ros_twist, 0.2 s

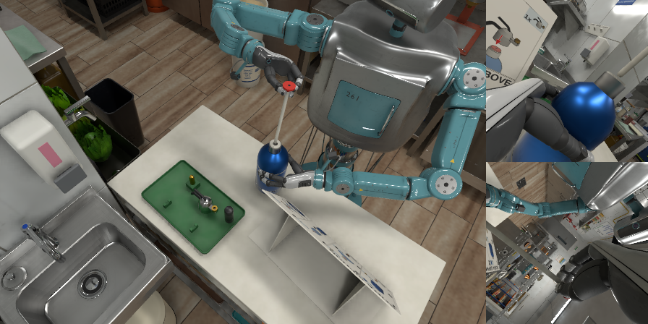R 406 -187 442, 79 62 0, -62 79 -4, 5, tips 16 36 125, 24 55 126, 7 58 125. L 428 -185 137, -33 -94 -12, -94 33 2, 95, tips 15 10 124, 21 -100 125, 5 -99 126. Camera 1001 -14 1030, -50 -24 -83, -46 89 2

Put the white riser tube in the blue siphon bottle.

right_twist: {linear: {x: -0.001, y: -0.003, z: -0.034}, angular: {x: 0.00, y: 0.00, z: 0.00}}
right_gripper: {position: 0.000}
right_thumb: {thumb_x: 0.000, thumb_y: 0.000, thumb_z: 0.000}
right_index: {index_x: 0.000, index_y: 0.000, index_z: 0.000}
right_middle: {middle_x: 0.000, middle_y: 0.000, middle_z: 0.000}
left_twist: {linear: {x: 0.000, y: 0.000, z: 0.000}, angular: {x: 0.00, y: 0.00, z: 0.00}}
left_gripper: {position: 0.079}
left_thumb: {thumb_x: 0.000, thumb_y: 0.000, thumb_z: 0.000}
left_index: {index_x: 0.000, index_y: 0.000, index_z: 0.000}
left_middle: {middle_x: 0.000, middle_y: 0.000, middle_z: 0.000}
